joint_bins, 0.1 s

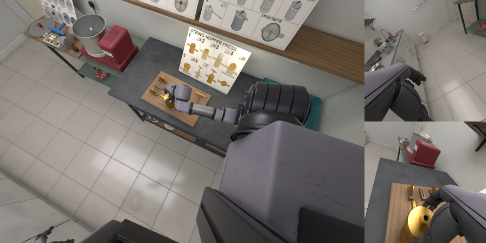R joints -17 20 107 -7 -60 61, 397 -413 116, 12 12 -99, 71 -70 0, 64, tips 15 7 125, 24 86 125, 5 86 125, -12 42 56, -28 39 51. L joints 21 20 75 22 -60 -6, 592 425 151, 0 0 -100, -100 0 0, 96, tips 15 12 123, 26 -105 124, 5 -106 125, -16 -106 122, -40 -102 103. Torso joints 607. Base. Camera 177 -49 891, 11 -29 -95, -94 -34 0

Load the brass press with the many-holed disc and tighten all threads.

139 116 119 106 106 159 132 128 128 128 128 128 128 128 128 128 128 128 128 128 128 128 128 128 128 128 128 128 255 128 128 128 128 128 128 128 128 128 128 128 128 128 128 128 128 128 128 128
